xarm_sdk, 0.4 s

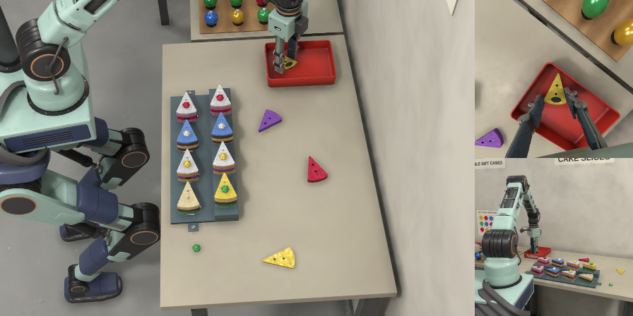R 620 56 26, 0 0 -100, 74 67 0, 47. Base. Camera 248 -1153 1365, 11 56 -82, 98 -21 -2
arm.set_servo_cartesian([620.0, 55.7, 25.7, 179.9, 0.3, 132.0])
arm.set_gripper_position(287)
base.move(0.0, 0.0, 0.0)

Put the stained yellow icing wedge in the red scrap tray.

arm.set_gripper_position(356)
base.move(-0.1, 0.0, 0.0)
